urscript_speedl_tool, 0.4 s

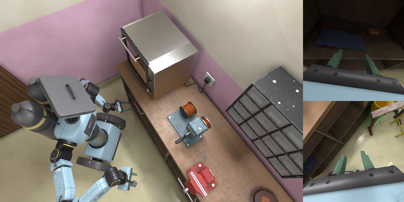R -120 1118 16, 41 91 -5, -12 0 -99, 43. L -241 1507 651, 83 48 28, 33 -2 -95, 63. Camera 2037, -2 91 42, 100 2 0

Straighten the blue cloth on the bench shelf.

halt
